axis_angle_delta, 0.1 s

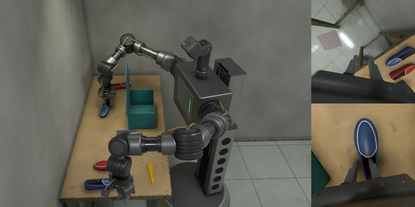R 517 -399 37, 0 0 -100, 95 -32 0, 32. L 559 440 181, 0 0 -100, 42 -91 0, 32. Base. Camera 615 1090 1158, -22 -76 -61, -96 27 1

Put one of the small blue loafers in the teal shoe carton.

right position: 0.0 0.0 -1.1; rotation: 0.43 -0.90 0.06 0.2
left position: 0.0 0.0 0.0
base: 0.0 0.0 0.0
